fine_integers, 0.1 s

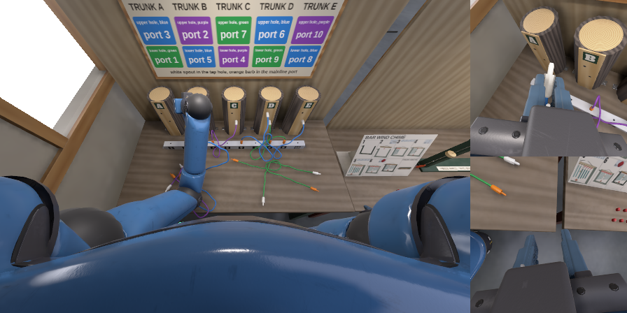R 207 -550 1093, 50 -22 -84, 20 -91 35, 36. L 579 218 1267, 63 50 -59, 35 -87 -36, 14. Base. Head 0 62. Camera 94 -1 1738, 47 0 -88, 0 -100 0
20748,-54967,109259,27231,4127,6902,3550,57907,21767,126705,-24283,-2562,-10382,1436,0,0,0,4,10813

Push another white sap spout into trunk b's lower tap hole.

20797,-54918,109274,27227,4126,6889,3550,60149,21970,121327,-26517,-1559,-9698,25,-9,8,2,4,10806
